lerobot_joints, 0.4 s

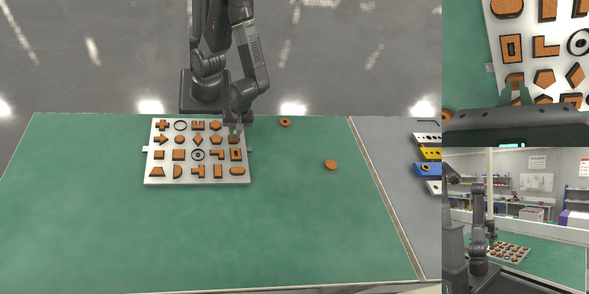R joints -30 24 118 0 38 31, 362 102 56, 0 0 -100, -1 -100 0, 16. Torso joints 421. Base. Camera 1004 -47 853, -59 9 -80, 6 100 7
{"j1.pos": -30.5, "j2.pos": 24.1, "j3.pos": 118.0, "j4.pos": -0.2, "j5.pos": 37.8, "j6.pos": 30.9, "grip.pos": 15, "t1.pos": 421.5, "forward.pos": 0.0, "left.pos": 0.0, "turn_left.pos": 0.0}

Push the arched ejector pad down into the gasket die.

{"j1.pos": -30.5, "j2.pos": 25.1, "j3.pos": 118.4, "j4.pos": -0.2, "j5.pos": 36.4, "j6.pos": 30.9, "grip.pos": 15, "t1.pos": 421.5, "forward.pos": 0.0, "left.pos": 0.0, "turn_left.pos": 0.0}
